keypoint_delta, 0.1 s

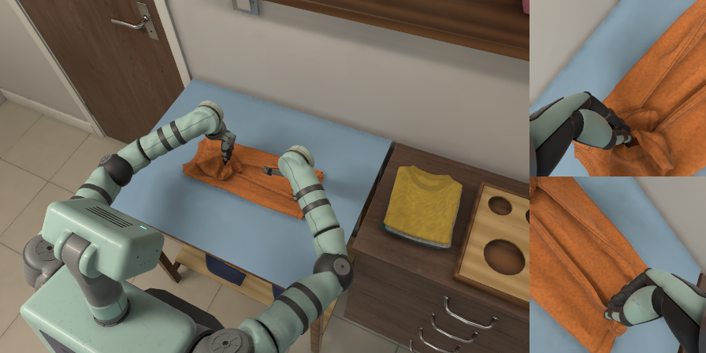R -10 1093 645, -17 92 -36, 38 40 83, 0, tips 13 32 105, 18 41 105, 3 42 105. L -224 1073 788, -17 91 -37, -38 -41 -83, 0, tips 14 -32 105, 18 -42 105, 3 -38 106. Base. Camera 1125, -8 83 55, 100 10 0

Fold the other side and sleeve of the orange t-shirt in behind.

R496491491503505508503503509t505538477i497476485m501488492 L495482490504505508504503509t504462477i497525485m502513492
